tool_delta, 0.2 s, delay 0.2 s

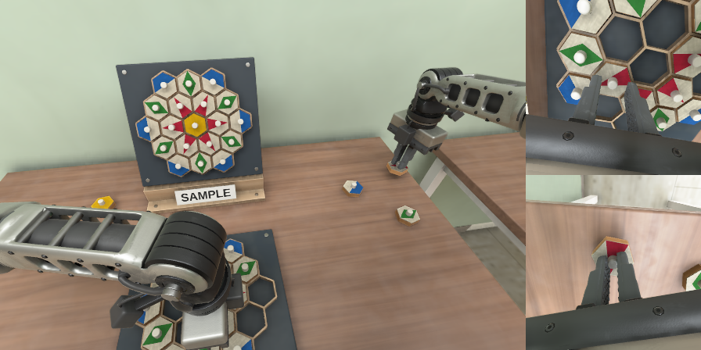R 354 434 485, 0 100 0, 43 0 -90, 11. L -71 428 119, 0 100 0, -14 0 99, 29. Base. Camera 483, 0 70 71, 100 0 0

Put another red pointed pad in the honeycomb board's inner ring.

R428511467499500498489 L572536486500500489500 B500500500
